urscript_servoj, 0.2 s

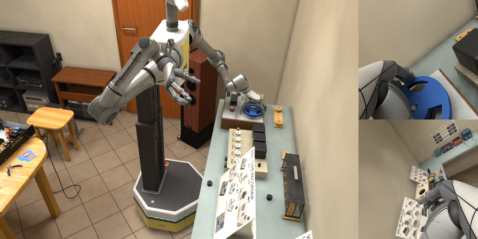R joints -45 66 108 144 -106 104 -49, 258 -532 669, 92 -9 -39, -16 -97 -16, 104, tips 9 -10 133, 25 112 135, 7 113 135, -11 113 131. L joints 26 39 -63 114 5 -76 73, 542 139 128, -1 1 -100, -100 3 1, 104, tips 8 17 129, 24 -120 131, 7 -120 131, -12 -117 130. Torso joints 912. Base. Camera 427 -1538 1305, -17 77 -61, 98 21 -1
servoj([-0.7871, 1.1493, 1.8901, 2.5119, -1.8490, 1.8200, -0.8584]) # right
rq_move(0) # right
set_thumb([0.009, -0.010, 0.133]) # right
set_index([0.025, 0.112, 0.135]) # right
set_middle([0.007, 0.113, 0.135]) # right
set_ring([-0.011, 0.113, 0.131]) # right
servoj([0.4549, 0.6808, -1.0977, 1.9956, 0.0908, -1.3325, 1.2728]) # left
rq_move(0) # left
set_thumb([0.008, 0.017, 0.129]) # left
set_index([0.024, -0.120, 0.131]) # left
set_middle([0.007, -0.120, 0.131]) # left
set_ring([-0.012, -0.117, 0.130]) # left
set_torso([0.912])
set_base([0.000, 0.000, 0.0000])

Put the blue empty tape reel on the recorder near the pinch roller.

servoj([0.4473, 0.6738, -1.1019, 1.9741, 0.0789, -1.3145, 1.2740]) # left
set_thumb([0.005, 0.006, 0.131]) # left
set_index([0.023, -0.107, 0.135]) # left
set_middle([0.008, -0.114, 0.133]) # left
set_ring([-0.010, -0.110, 0.131]) # left
set_base([0.000, 0.000, -0.0001])
